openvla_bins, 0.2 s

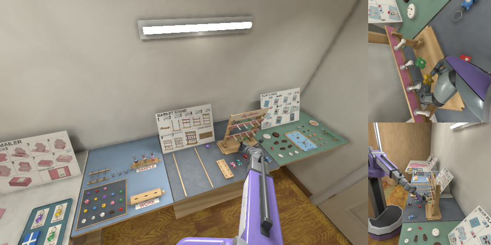R 398 135 1046, -45 -51 73, 53 51 68, 10, tips 18 26 104, 18 69 105, 7 33 76, -8 30 69, -17 31 61. Base. Camera 876, 0 -75 -66

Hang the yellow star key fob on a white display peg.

128 128 128 128 128 128 16 128 128 128 128 128 128 128 128 128 128 128 128 128 128 128 128 128 128
